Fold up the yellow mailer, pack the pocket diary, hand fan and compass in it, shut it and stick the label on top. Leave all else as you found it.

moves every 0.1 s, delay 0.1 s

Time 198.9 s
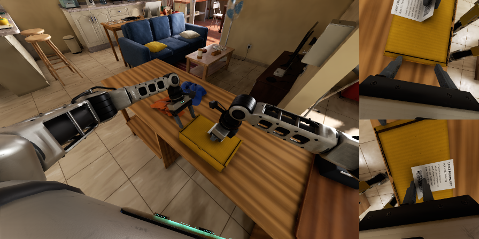C550 R537617320486598514566499575016e602563269 L510621344538586466433501426082e440563311 E514550

R500509501
R500503500
R500498500499500500540
R499497500499500500540
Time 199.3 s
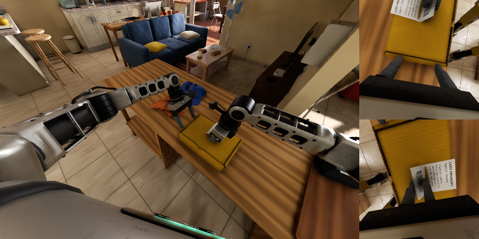C550 R538619320486598513566499576019e602563269 L510621344538586467433501426083e440564311 E514550

R499497500500500500540
R500505500500500500515
R501513500
R500511500
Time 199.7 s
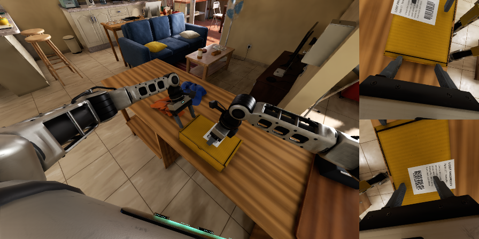C550 R537618320486598512566500575070e602563268 L510621344538586466433501426083e440563311 E514550

hold
hold
R500498501 L499509499
R502492503499500500460 L499512499
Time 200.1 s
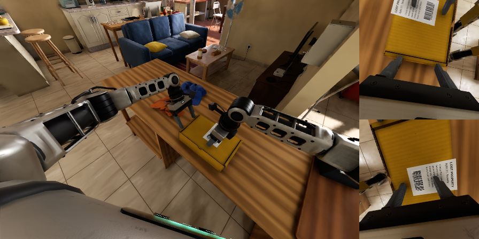C550 R538620320486598513566499575070e602564268 L510621344538586466433501426083e440563311 E514550

R507491509500500501460
R512496514500500501460
R513502515500500500476
R510506511
